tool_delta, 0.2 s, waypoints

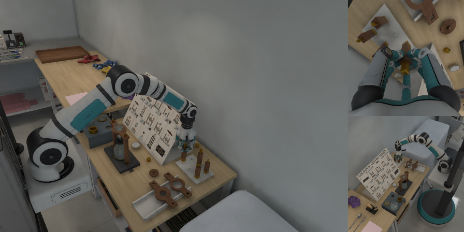R 112 847 999, 1 100 0, -59 0 81, 16, tips 0 -17 146, 16 -5 146, 7 14 145, -7 14 145, -15 -5 146. Base. Camera 1012, 3 54 84, 100 -6 0

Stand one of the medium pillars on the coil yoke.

R529542476500500500485t500527481i465510471m490470477r510470477l534510471 B500500500
